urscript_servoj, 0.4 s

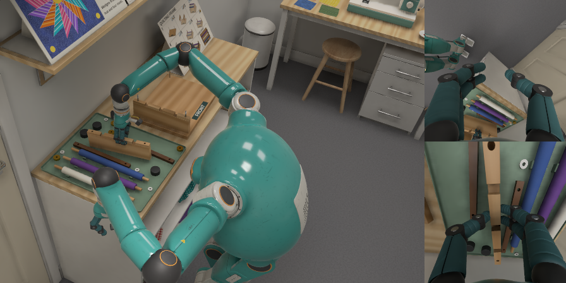R joints 117 59 -96 96 -75 75 149, 520 -154 96, 0 0 -100, 1 100 0, 12, tips 0 -15 145, 12 14 146, -12 14 147. L joints 149 107 -113 128 -68 92 76, 349 340 217, -1 0 -100, 87 50 -1, 33, tips 0 26 145, 12 -25 146, -12 -25 146. Torso joints 431. Base. Camera -52 1061 1403, 12 -70 -70, -96 -25 8
servoj([2.0489, 1.0295, -1.6819, 1.6750, -1.3171, 1.3045, 2.6016]) # right
rq_move(231) # right
set_thumb([0.000, -0.015, 0.145]) # right
set_index([0.012, 0.014, 0.146]) # right
set_middle([-0.012, 0.014, 0.147]) # right
servoj([2.6013, 1.8749, -1.9673, 2.2261, -1.1800, 1.6104, 1.3231]) # left
rq_move(187) # left
set_thumb([0.000, 0.026, 0.145]) # left
set_index([0.012, -0.025, 0.146]) # left
set_middle([-0.012, -0.025, 0.146]) # left
set_torso([0.431])
set_base([0.000, 0.000, 0.0000])

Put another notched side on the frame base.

servoj([2.1701, 1.0876, -1.6088, 1.6447, -1.2115, 1.4730, 2.5555]) # right
rq_move(255) # right
set_thumb([0.000, 0.009, 0.132]) # right
set_index([0.012, -0.005, 0.138]) # right
set_middle([-0.012, -0.005, 0.138]) # right
servoj([2.6010, 1.8744, -1.9677, 2.2269, -1.1802, 1.6096, 1.3241]) # left
rq_move(186) # left
